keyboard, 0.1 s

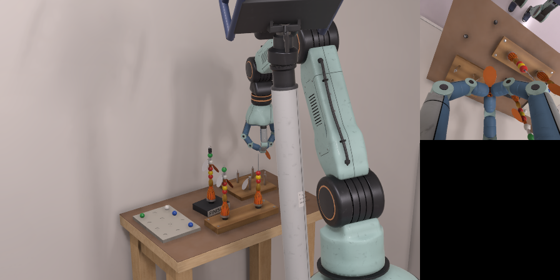R 134 763 1864, 0 100 0, -81 0 -58, 4, tips 0 -10 132, 9 5 132, -9 5 132. Base. Camera 937, -1 36 93, 100 2 0

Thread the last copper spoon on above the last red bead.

> a1 r2 s5 q4 x4
